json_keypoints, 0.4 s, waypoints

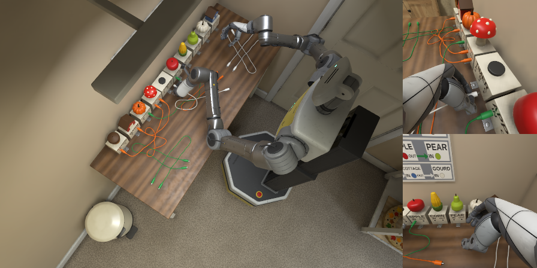R 599 -272 173, 18 51 -84, 94 -34 0, 40, tips 14 23 134, 25 79 135, 6 79 135, -11 80 131. L 712 54 31, 50 -30 -81, 1 -94 35, 0, tips 18 -40 122, 19 -60 123, 7 -48 68, -11 -46 60. Base. Camera 274 631 1513, 11 -27 -96, -84 -54 6
{"right": {"points": [576.8, -334.2, 273.2, 570.8, -262.4, 172.7, 627.0, -282.6, 172.7], "thumb": [14.0, 22.9, 134.2], "index": [24.7, 78.6, 135.2], "middle": [6.5, 78.9, 135.2], "ring": [-11.3, 79.6, 131.4]}, "left": {"points": [651.7, 89.8, 129.1, 711.8, 44.7, 34.9, 711.6, 63.5, 28.0], "thumb": [17.9, -39.8, 121.6], "index": [19.3, -60.3, 122.6], "middle": [6.7, -48.3, 67.8], "ring": [-10.8, -46.4, 60.0]}, "base": [0.0, 0.0, 0.000]}

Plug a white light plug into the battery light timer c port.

{"right": {"points": [576.7, -334.1, 273.4, 570.8, -262.3, 172.9, 626.8, -282.4, 172.9], "thumb": [13.9, 23.2, 134.2], "index": [24.7, 78.7, 135.2], "middle": [6.5, 79.2, 135.2], "ring": [-11.3, 79.5, 131.4]}, "left": {"points": [651.8, 90.7, 129.1, 711.6, 45.8, 34.7, 711.6, 64.6, 27.9], "thumb": [18.4, -48.7, 117.7], "index": [20.6, -53.5, 119.8], "middle": [6.7, -48.8, 67.3], "ring": [-10.8, -46.9, 59.5]}}
